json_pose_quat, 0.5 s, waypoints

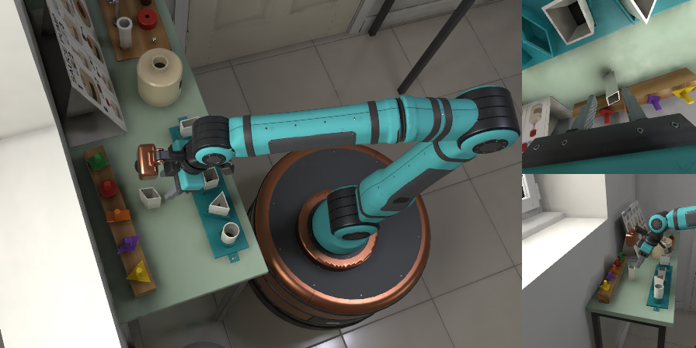R 479 -334 106, 34 -20 -92, 50 86 0, 45. Camera 823 25 1401, -37 -17 -91, -70 69 16
{"arm": {"position": [0.479, -0.334, 0.106], "rotation": [0.194, 0.256, 0.945, -0.053], "gripper": 0.045}}

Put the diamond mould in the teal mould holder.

{"arm": {"position": [0.514, -0.350, 0.102], "rotation": [0.193, 0.279, 0.939, -0.058]}}
